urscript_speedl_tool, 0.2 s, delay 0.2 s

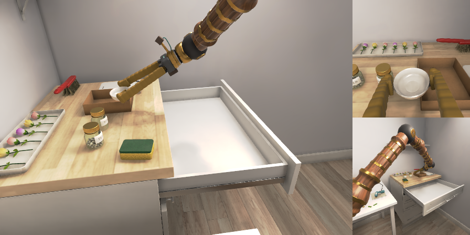R -219 322 833, -88 47 -10, -17 -10 98, 86. Camera 571, -2 47 88, 100 4 0

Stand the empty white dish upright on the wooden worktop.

speedl(in_tool([-0.089, -0.152, -0.074, 0.01, 0.00, 0.18]), a=5)
rq_move(127)
